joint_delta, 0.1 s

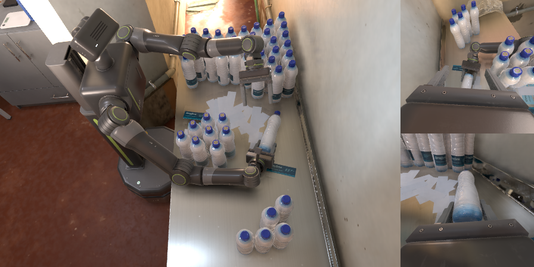R joints 43 30 53 93 -76 96, 713 -254 29, 41 85 -33, 91 -38 15, 59. L joints 99 -8 22 59 -83 -71, 667 -210 292, 3 -77 -64, -95 18 -26, 87. Torso joints 555. Camera 572 -850 1151, -12 51 -85, 99 0 -14

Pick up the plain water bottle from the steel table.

R501507523500499519490 L497500508498498504500
